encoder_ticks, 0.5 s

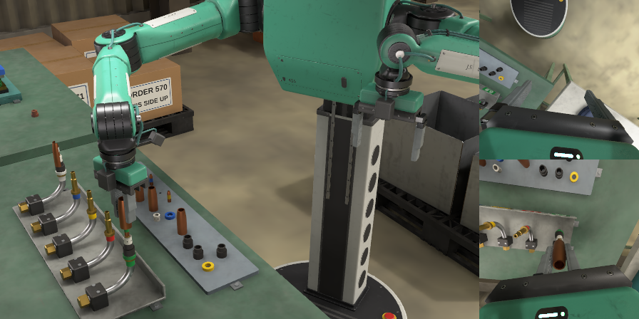R joints 83 24 -86 67 -97 88 -129, 731 -151 198, 0 0 -100, 14 99 0, 24. L joints 90 65 -76 131 99 -100 66, 426 282 331, 0 0 -100, 0 100 0, 110. Torso joints 738. Base. Camera 1501 606 884, -75 -47 -47, -52 85 -1
2990,2316,1070,2810,946,3049,585,24,3070,2791,1180,3533,3171,907,2800,110,738,0,0,2048

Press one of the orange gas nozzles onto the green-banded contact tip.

2980,2314,1067,2807,941,3039,584,0,3070,2791,1180,3533,3171,907,2800,110,738,0,0,2048
